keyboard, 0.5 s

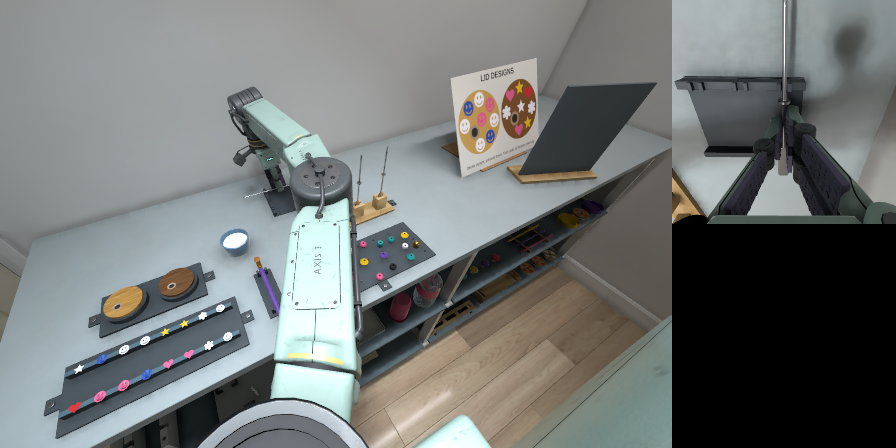R -173 502 666, 14 99 7, -43 0 90, 3. Base. Head -28 45. Camera 524, 0 71 71, 100 0 0

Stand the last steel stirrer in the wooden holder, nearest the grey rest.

> d11 r25 s15 e7 j8 x3
